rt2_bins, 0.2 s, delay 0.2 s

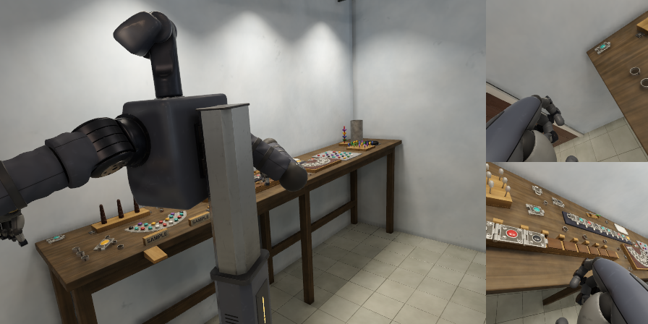R 48 -611 92, -1 -2 -100, 53 -85 1, 28, tips 16 17 107, 17 77 107, 7 43 74, -10 40 66, -21 39 60. L 472 228 152, 0 0 -100, -98 21 0, 29, tips 16 -17 107, 17 -77 108, 6 -44 74, -10 -40 66, -22 -39 59. Base. Camera -490 692 521, 43 -88 -22, -90 -42 -9

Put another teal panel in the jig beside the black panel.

0 128 128 128 128 128 128 180 128 128 128 128 128 128 128 128 128 128 128 128 128 128 128 128 128 128 128 128 128 180 128 128 128 128 128 128 128 128 128 128 128 128 128 128 128 128 128 116
